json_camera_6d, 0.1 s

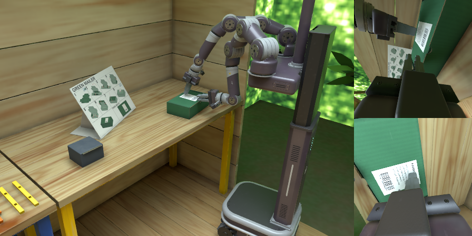R 57 -164 1955, -33 82 47, -79 -51 34, 0. L 134 -123 1854, -83 -8 55, 14 92 36, 10. Base. Camera 826, 1 -90 -45
{"right": {"position": [0.057, -0.164, 1.955], "rotation": [-0.516, 0.254, -0.818, -0.789, -0.514, 0.338], "gripper": 0.000}, "left": {"position": [0.134, -0.123, 1.854], "rotation": [0.535, -0.376, 0.757, 0.145, 0.923, 0.357], "gripper": 0.010}, "base": [0.000, 0.000, 0.000]}

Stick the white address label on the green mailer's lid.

{"right": {"position": [0.077, -0.155, 1.945], "rotation": [-0.515, 0.255, -0.818, -0.790, -0.513, 0.337], "gripper": 0.000}, "left": {"position": [0.114, -0.116, 1.819], "rotation": [0.535, -0.381, 0.754, 0.143, 0.921, 0.364], "gripper": 0.016}, "base": [0.000, 0.000, 0.000]}
